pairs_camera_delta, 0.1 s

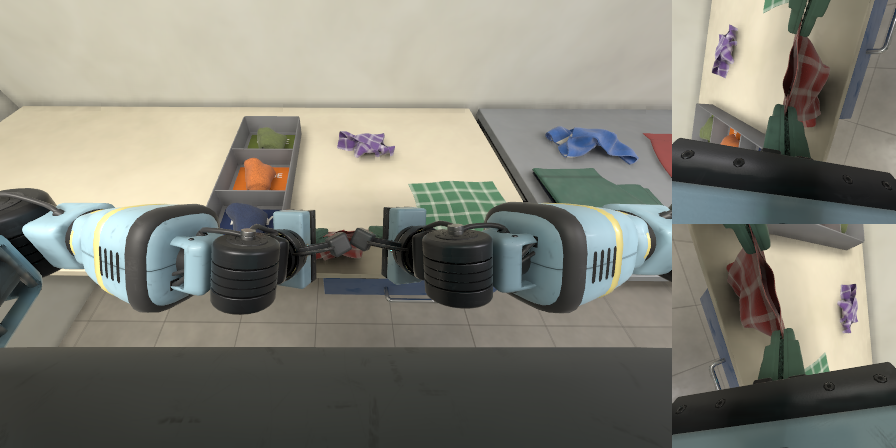R 76 17 470, -28 -14 95, 0 -99 -15, 2. L -28 21 463, 34 -14 93, 0 99 15, 2. Base. Head 0 54. Camera 1350, 0 -59 -81

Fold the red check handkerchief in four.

R: position x=+0 y=-21 z=-22 rotation rx=-5.8 ry=+0.0 rz=+0.0 grip=-2 | L: position x=+0 y=-23 z=-22 rotation rx=-5.5 ry=+0.1 rz=+0.3 grip=-2 | base forward=+0 left=+0 turn_left=+0.0
